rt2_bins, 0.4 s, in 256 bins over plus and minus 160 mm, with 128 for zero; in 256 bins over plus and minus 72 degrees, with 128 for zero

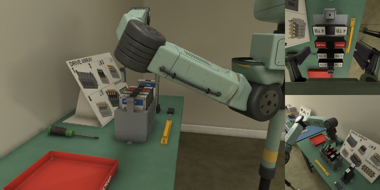R 590 -191 187, -1 0 -100, -100 0 1, 120. Base. Camera 406 682 385, 19 -95 -27, -98 -20 1

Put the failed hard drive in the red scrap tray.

0 132 127 102 128 128 128 0 128 128 128
